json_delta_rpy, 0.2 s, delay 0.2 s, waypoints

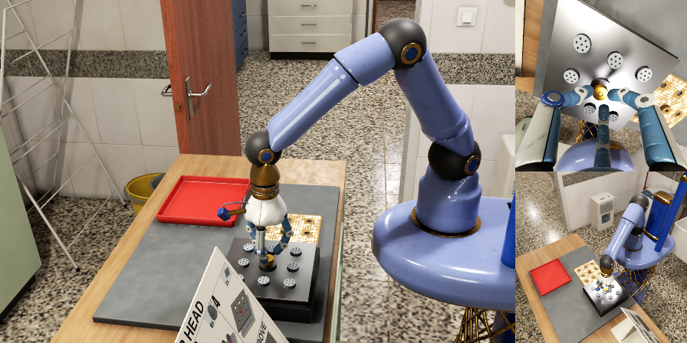R 464 199 115, 1 1 -100, -10 -99 -1, 26, tips 0 -21 147, 13 13 145, -18 16 146. Base. Camera 288 1147 841, 17 -86 -48, -98 -17 -5

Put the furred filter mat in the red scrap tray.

{"arm": {"position": {"x": -4.4, "y": -68.1, "z": 20.2}, "rotation": {"roll": -0.9, "pitch": 0.4, "yaw": 55.1}, "grip": 0.28, "thumb": {"thumb_x": 0.0, "thumb_y": -6.5, "thumb_z": 0.3}, "index": {"index_x": 11.4, "index_y": 2.2, "index_z": 1.0}, "middle": {"middle_x": -6.0, "middle_y": -1.0, "middle_z": 0.0}}, "base": {"forward": 0.2, "left": -0.2, "turn_left": -0.1}}
